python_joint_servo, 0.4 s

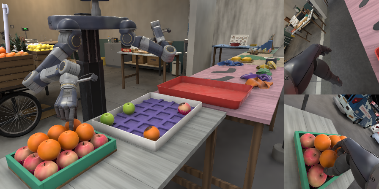R joints 72 52 -74 96 21 -75 45, 532 -420 904, 10 -6 -99, 84 -53 11, 42, tips 15 8 125, 15 85 126, 6 45 63, -10 42 56, -22 42 51. L joints 42 71 55 118 -69 -97 -25, 43 577 1069, 0 0 -100, 50 -87 0, 96, tips 15 12 123, 21 -106 124, 4 -106 125, -13 -107 122, -28 -104 102. Torso joints 573. Base. Camera 1243 -681 1257, -72 62 -31, 66 75 -1
right.servo_j([1.260, 0.900, -1.293, 1.676, 0.370, -1.301, 0.781])
right.gripper.move(0.042)
right.move_thumb(0.015, 0.008, 0.125)
right.move_index(0.015, 0.085, 0.126)
right.move_middle(0.006, 0.045, 0.063)
right.move_ring(-0.010, 0.042, 0.056)
right.move_little(-0.022, 0.042, 0.051)
left.servo_j([0.731, 1.247, 0.958, 2.059, -1.198, -1.691, -0.444])
left.gripper.move(0.096)
left.move_thumb(0.015, 0.012, 0.123)
left.move_index(0.021, -0.106, 0.124)
left.move_middle(0.004, -0.106, 0.125)
left.move_ring(-0.013, -0.107, 0.122)
left.move_little(-0.028, -0.104, 0.102)
torso.move(0.573)
base.move(0.000, 0.000, 0.000)

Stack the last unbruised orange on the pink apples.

right.servo_j([1.239, 0.927, -1.262, 1.727, 0.393, -1.380, 0.792])
right.gripper.move(0.050)
right.move_thumb(0.015, 0.001, 0.125)
right.move_index(0.015, 0.092, 0.126)
right.move_middle(0.006, 0.044, 0.066)
right.move_ring(-0.010, 0.042, 0.058)
right.move_little(-0.022, 0.041, 0.053)
